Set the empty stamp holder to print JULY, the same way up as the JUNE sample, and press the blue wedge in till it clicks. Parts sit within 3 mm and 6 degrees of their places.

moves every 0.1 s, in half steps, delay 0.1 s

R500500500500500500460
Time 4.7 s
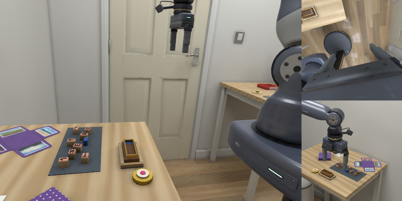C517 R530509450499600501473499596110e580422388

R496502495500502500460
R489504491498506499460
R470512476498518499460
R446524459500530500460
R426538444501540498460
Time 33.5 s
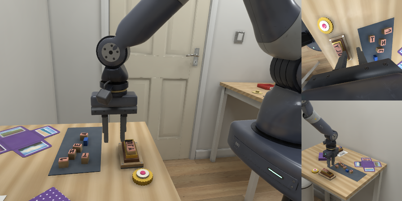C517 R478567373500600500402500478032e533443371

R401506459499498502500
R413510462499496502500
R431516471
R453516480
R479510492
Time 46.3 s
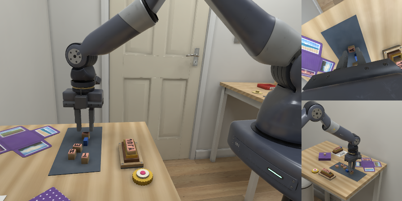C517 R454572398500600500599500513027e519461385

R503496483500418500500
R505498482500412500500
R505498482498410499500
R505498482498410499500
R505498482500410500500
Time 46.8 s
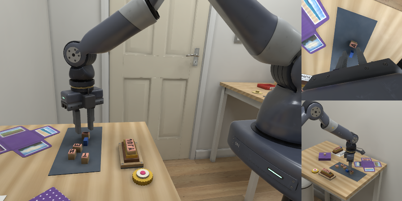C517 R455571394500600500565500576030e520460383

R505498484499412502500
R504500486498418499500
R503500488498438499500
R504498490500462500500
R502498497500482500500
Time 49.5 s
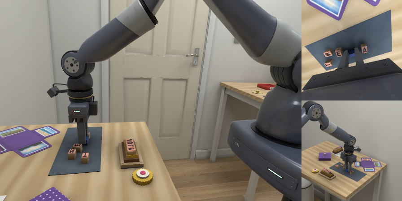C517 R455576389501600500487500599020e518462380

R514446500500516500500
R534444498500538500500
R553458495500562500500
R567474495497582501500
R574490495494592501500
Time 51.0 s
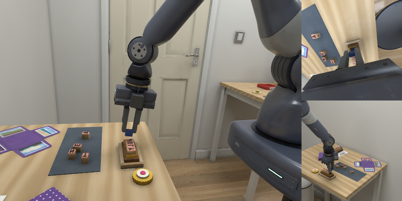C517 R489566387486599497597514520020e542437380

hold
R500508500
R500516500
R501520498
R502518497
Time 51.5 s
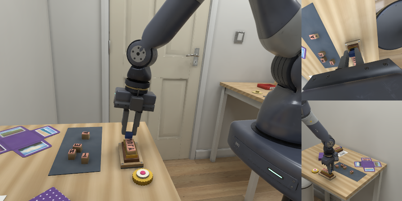C517 R489568387486599497597514520020e541438380

R507512497
R507504500
R504504500502500494500
R500506500502500485500
R497508501503500481500
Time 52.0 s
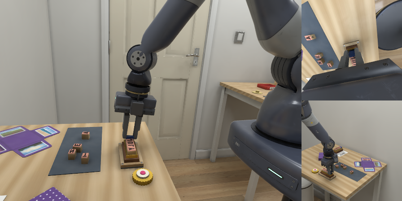C517 R490571387489599498597511520020e538439380

R497508501505500482500
R499504502
hold
R502500501500500500500
R501500498
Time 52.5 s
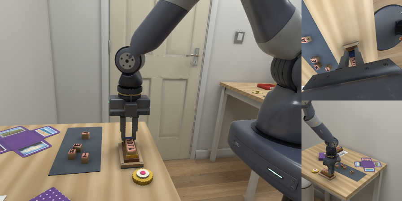C517 R489572387500600501598500520020e534442380

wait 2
R501504498
R501508498
R501514498
R501518498
R502520497
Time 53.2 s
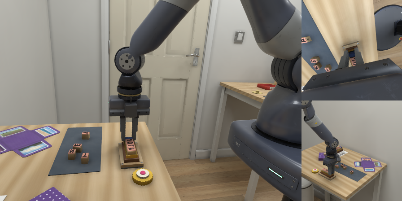C517 R489572387500600500598500521020e534443380

R502524497
hold
hold
R502512497
R502504497498500499512
R502502497
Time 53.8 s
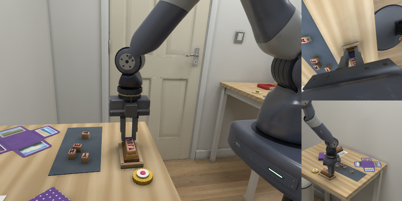C517 R489573387500600500598500521020e534443380

R501500498500500500500
hold
R500498500
R500492500
R500482500
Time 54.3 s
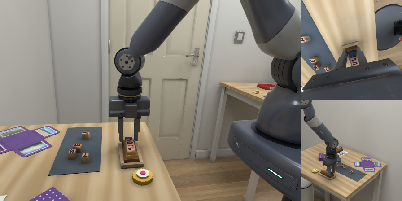C517 R489573387500600500598500521032e534443380

R504458500
R510436504
R517414506
R526408507500500500540
R529418506500500500540
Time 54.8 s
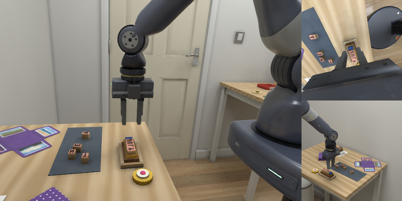C517 R492557388500600500598500521032e544435379

R525438506500500500540
R516464505500500500539
R510486504
hold
R502500501
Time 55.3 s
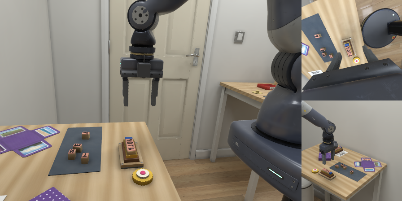C517 R497545389499600500598501521072e556428377

hold
hold
hold
hold
hold
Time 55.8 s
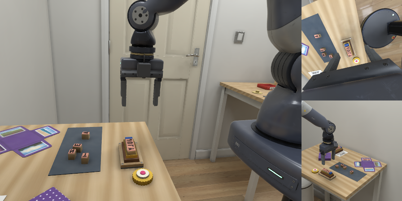C517 R497545389500600500598500521080e556428377

hold
R500500500
hold
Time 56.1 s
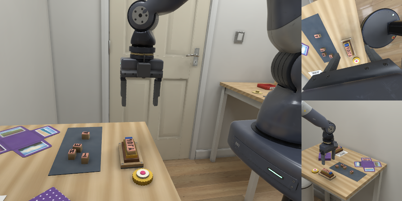C517 R497545389499600500598500521080e556428377

R500500500
hold
hold
hold
hold
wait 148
done
